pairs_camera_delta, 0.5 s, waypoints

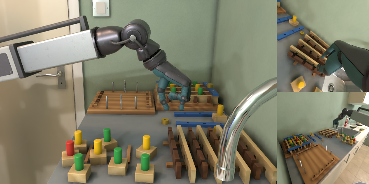R 104 40 743, -1 95 30, 100 1 0, 12, tips 15 25 122, 15 67 123, 7 36 87, -9 32 78, -18 32 71. Base. Camera 1338, 1 -96 -29

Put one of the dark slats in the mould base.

position x=+2 y=+80 z=+29 rotation rx=+0.0 ry=+0.5 rz=+0.1 grip=-8 thumb thumb_x=+0 thumb_y=+6 thumb_z=+0 index index_x=+0 index_y=-2 index_z=-1 middle middle_x=+0 middle_y=+1 middle_z=+1 ring ring_x=+0 ring_y=+0 ring_z=+0 little little_x=+1 little_y=+0 little_z=+0
